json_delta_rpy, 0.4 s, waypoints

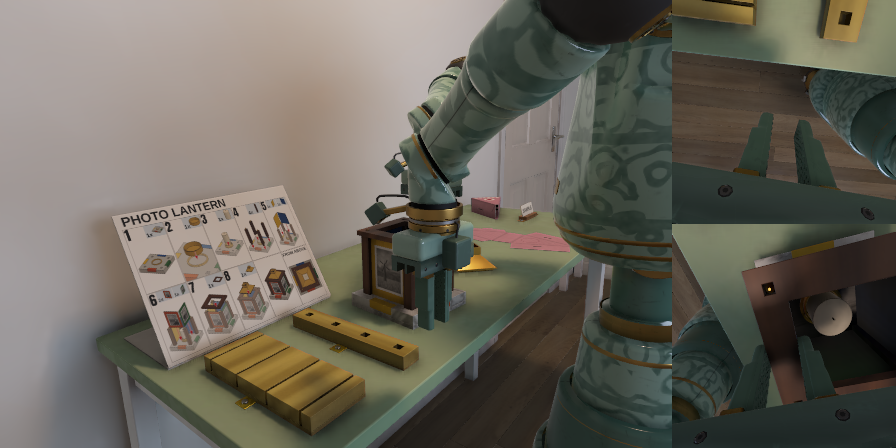R 363 32 168, 1 1 -100, 90 -44 0, 27. L 298 326 132, 0 -1 -100, -44 -90 1, 22. Base. Camera 187 888 394, 39 -89 -23, -92 -39 -5

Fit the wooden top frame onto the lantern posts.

{"right": {"position": {"x": 1.8, "y": -1.7, "z": -0.1}, "rotation": {"roll": -0.2, "pitch": 0.1, "yaw": -0.2}, "grip": 0.00}, "left": {"position": {"x": 1.4, "y": 0.0, "z": -0.4}, "rotation": {"roll": 0.0, "pitch": 0.1, "yaw": 0.0}}, "base": {"forward": 0.0, "left": 0.1, "turn_left": 0.0}}
